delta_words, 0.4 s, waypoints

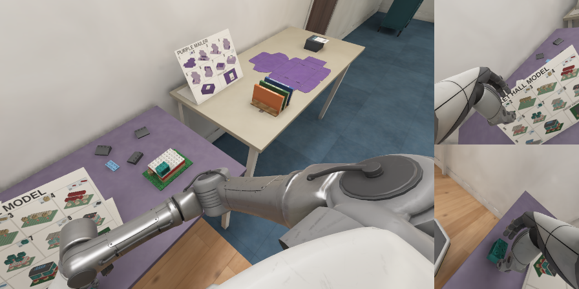R -371 718 54, 0 100 0, -58 1 -82, 58, tips 13 14 134, 25 88 136, 7 88 135, -10 44 71. L -577 435 130, 0 100 0, 54 0 -84, 42, tips 14 -21 134, 26 -80 136, 7 -80 135, -11 -44 71. Base. Camera 777, 0 75 66, 100 0 0

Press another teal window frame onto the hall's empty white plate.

R right 1 down 20 tipaway 0 open 1t500500500i500500500m500500500r500500500 L right 0t500501500i501500500m500500500r500500500 B500500500
